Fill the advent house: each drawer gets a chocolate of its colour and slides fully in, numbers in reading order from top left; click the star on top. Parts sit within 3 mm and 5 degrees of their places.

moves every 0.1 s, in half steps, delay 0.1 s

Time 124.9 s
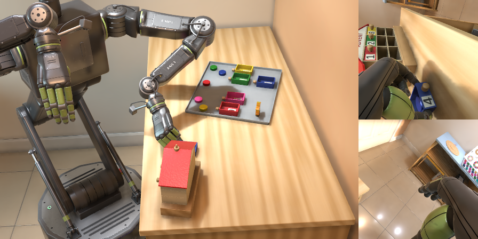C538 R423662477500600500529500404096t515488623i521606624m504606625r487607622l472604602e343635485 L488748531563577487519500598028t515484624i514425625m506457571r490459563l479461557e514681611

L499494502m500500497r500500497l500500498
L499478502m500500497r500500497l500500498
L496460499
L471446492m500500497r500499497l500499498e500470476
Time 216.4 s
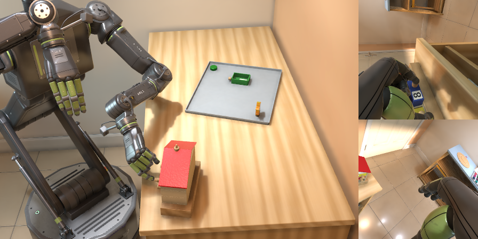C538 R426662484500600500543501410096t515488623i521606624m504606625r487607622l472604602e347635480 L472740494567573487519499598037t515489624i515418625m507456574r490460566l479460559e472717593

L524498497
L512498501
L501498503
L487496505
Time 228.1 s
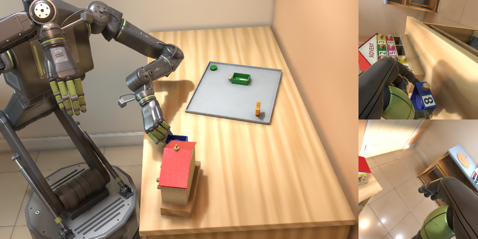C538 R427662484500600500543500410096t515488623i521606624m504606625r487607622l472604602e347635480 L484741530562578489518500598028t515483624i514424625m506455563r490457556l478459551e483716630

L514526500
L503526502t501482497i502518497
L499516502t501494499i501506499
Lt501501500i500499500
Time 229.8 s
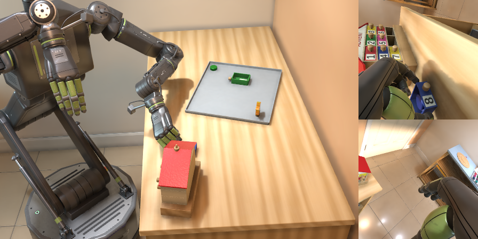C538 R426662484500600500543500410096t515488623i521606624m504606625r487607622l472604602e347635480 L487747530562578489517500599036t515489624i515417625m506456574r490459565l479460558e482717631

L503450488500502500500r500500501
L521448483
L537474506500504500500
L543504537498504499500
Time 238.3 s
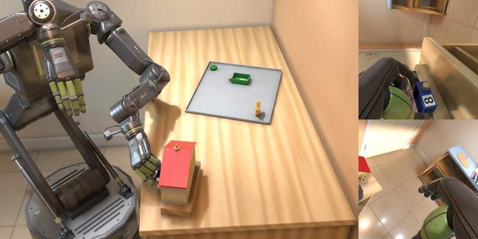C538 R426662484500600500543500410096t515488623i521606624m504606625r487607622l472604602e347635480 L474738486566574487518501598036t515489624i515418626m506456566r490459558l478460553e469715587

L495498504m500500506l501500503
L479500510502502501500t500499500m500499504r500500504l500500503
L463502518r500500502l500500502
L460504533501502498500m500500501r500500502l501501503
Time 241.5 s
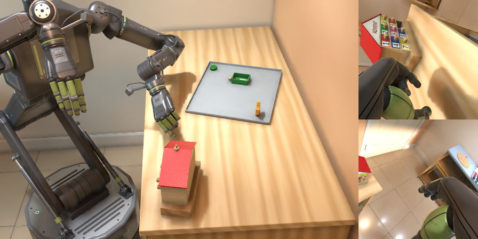C538 R426662484500600500543501410096t515488623i521606624m504606625r487607622l472604602e347635480 L488740549548587493508503600024t515481624i515426625m506457574r490460566l479461560e483710649

L543498621500494514500
L543498621501494516500
L542498619501492516500
L542498619501492516500
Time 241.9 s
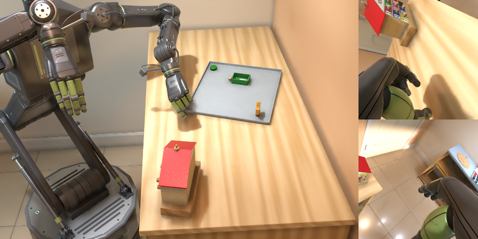C538 R427662485500600500543500410096t515488623i521606624m504606625r487607622l472604602e347635480 L497740575538592496502504600026t515482625i515425625m506457574r490460566l479461560e478685676

L539498616500494517500
L534496599500496514500e460378533
L528496580500496510500
L525498570500496510500e473438511
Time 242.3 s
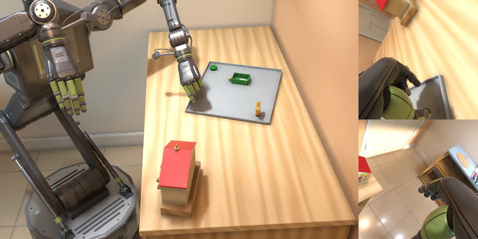C538 R426662485500600500543500410096t515488623i521606624m504606625r487607622l472604602e347636480 L504740597529596497497504600026t515482625i515425625m506457574r490460566l479461560e470658685

L525500573502494511500e472466517
L527498577500494510500e465492527
L525498577500496510500
L528496587499496512500
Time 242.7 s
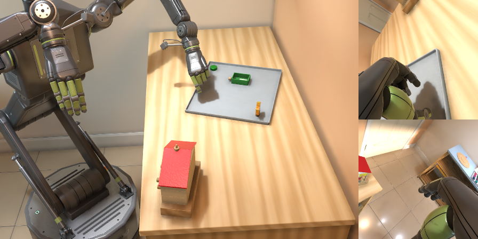C538 R427662485499600500543500410096t515488623i521606624m504606625r487607622l472604602e347636480 L511740614522598499493503600026t515482625i515425625m506457574r490460566l479461560e463654690

L534496603500494514500
L540498615500494517500
L541500618500494517500
L540498615501494516500
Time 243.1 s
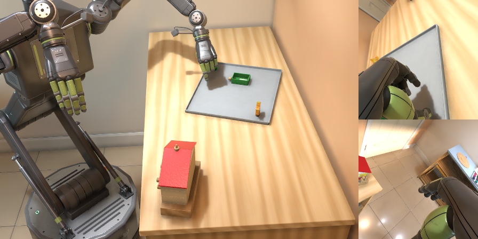C538 R426662485500600500543500410096t515488623i521606624m504606625r487607622l472604602e347636480 L519741638510599499488502599026t515482625i515425625m506457574r490460566l479461560e457657694

L536498607501494513500
L531498589501494513500
L524498567500496510500
L514500543501498506500
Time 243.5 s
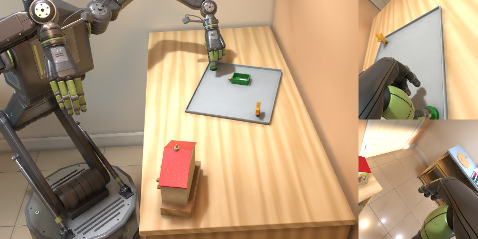C538 R426662485500600500543500410096t515488623i521606624m504606625r487607622l472604602e347636480 L526741658501600499484501599026t515482625i515425625m506457574r490460566l479461560e459660694

L506498519
hold
hold
hold
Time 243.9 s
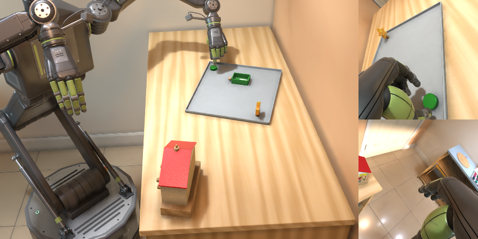C538 R426662485500600500543500410096t515488623i521606624m504606625r487607622l472604602e346636480 L527741660500600499483501599026t515482625i515425625m506457574r490460566l479461560e459661694

L498498499
hold
L498498496
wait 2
L498498499
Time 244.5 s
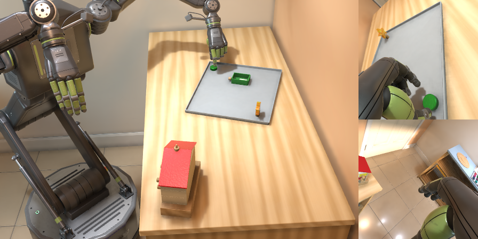C538 R426662485500600500543500410096t515488623i521606624m504606625r487607622l472604602e347636480 L527741660500600500483500599026t515482625i515425625m506457574r490460566l479461560e459661694

hold
L498500499
L499514504502500501500
L500528507t500493500i500506500
L499534504i500511500
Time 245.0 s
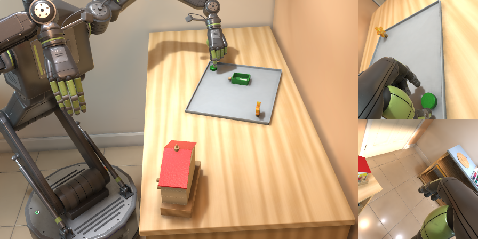C538 R426662485500600500543500410096t515488623i521606624m504606625r487607622l472604602e347636480 L527744661500600500483500599023t515480625i515426625m506457574r490460566l479461560e461662693

L499530502t500493500i500505500
L498516499t500495500i500506500
Lt500497499i500504499
Lt501493498i501510498m500500498r500500498l500500498
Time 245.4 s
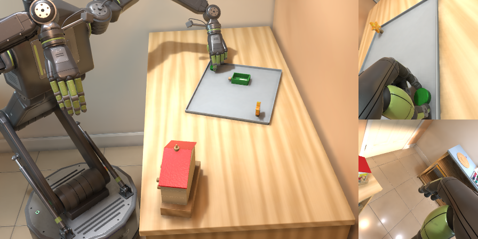C538 R426662485500600500543500410096t515488623i521606624m504606625r487607622l472604602e347636480 L527749661500600500483500599014t515474625i515433626m506457574r490460566l479461560e462663692

Lt501487496i502513496m500500497r500500497
Lt501486496i502514496m500500497r500500497l501500497
Lt501485496i502514496m500500497r500500497
L498494499m500500497r500500497l501499498
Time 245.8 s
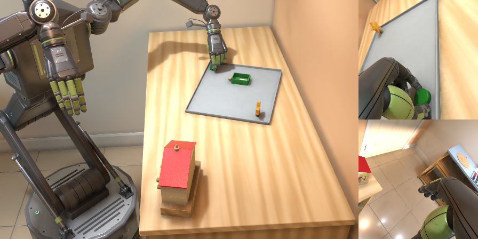C538 R426662485500600500543500410096t515488623i521606624m504606625r487607622l472604602e347636480 L527749661500600500483500599012t515473624i515435625m506456571r490460563l479461557e462663692

L498478499m500500497r500500497l500500498
L502458497500498500500m500500497r500500497l500500498
L522442479500486500500
L545438456500474500500m500500497r500499497l500499498
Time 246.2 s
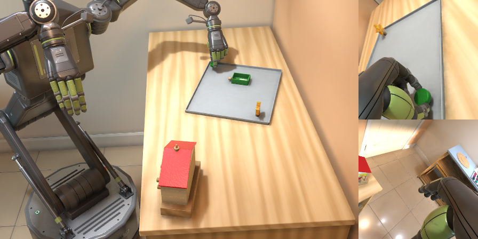C538 R426662485500600500543500410096t515488623i521606624m504606625r487607622l472604602e347636480 L529741659500600500479500598012t515473624i515435625m507456567r490460560l479460554e460661693

L566456436500464500500
L578480425500458500500m500500497l500499498
L579502423500454500500
L573516429500456500500m500499498r500499499l500499499
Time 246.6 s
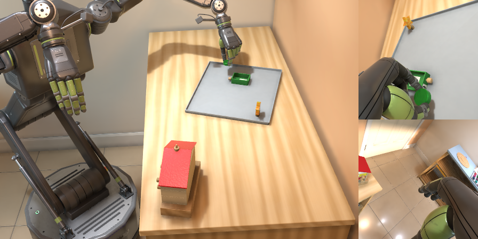C538 R426662485500600500543500410096t515488623i521606624m504606625r487607622l472604602e347636480 L544736644499600500451499587012t515473624i515435625m507456564r490459557l478459552e468665688

L554518445501466498500
L536512464499476497500
L517504482499488497500r499499499l500500499
hold
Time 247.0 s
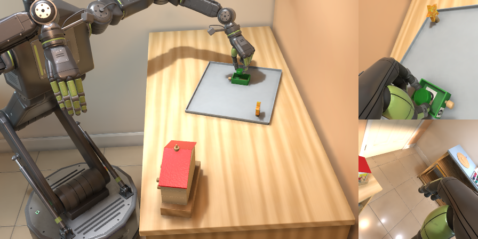C538 R427662485500600500543500410096t515488623i521606624m504606625r487607622l472604602e347636480 L553740636499600500436500577013t515473624i515435625m507455563r490458556l478458551e473671683

L497498501
L497498501
L498500499
L501512496500504500500
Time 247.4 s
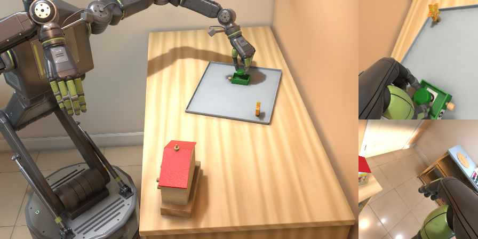C538 R427662485500600500543500410096t515488623i521606624m504606625r487607622l472604602e347636480 L554740635500600500436500577013t515473624i515435625m507455563r490458556l478458551e473671683

L500526493501506498500
L499532494
L498528496t501489497i502511497r500499500
L498516499t500496499i500504499
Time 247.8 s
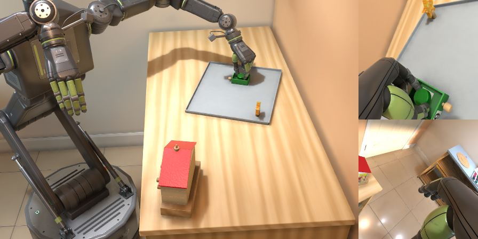C538 R427662485500600500543500410096t515488623i521606624m504606625r487607622l472604602e347636480 L554746634500600501438500579013t515473624i515434625m507455563r490458556l478458551e475673681

Lt500501500i500499500r500501500
Lt500503500i500497500r500501500
Lt500503500i500497500
hold
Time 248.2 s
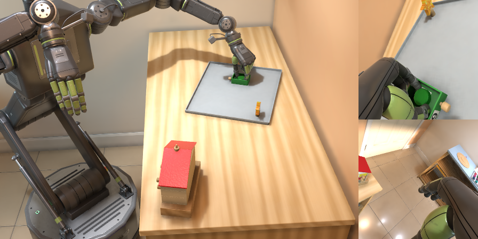C538 R427662485500600500543500410096t515488623i521606624m504606625r487607622l472604602e347636480 L554747634500600501438500579017t515476624i515431625m507455563r490458556l478458551e475674681

Li500498500m500501503r500501502l501501502
Lm500501507r500501503l501502505
Lm500501507r500501503
Li500499500l500501503
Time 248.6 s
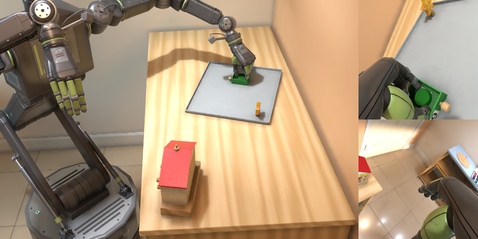C538 R427662485500600500543500410096t515488623i521606624m504606625r487607622l472604602e347636480 L554747634500600501438500579018t515477624i515430625m507457569r490459559l478460555e475673681

Lr500500502l500500502
Lr500500502
Lr500500502
Lr500500502
Lr500500501
hold
L497496501
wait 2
Lm500500502r500500501l501500501
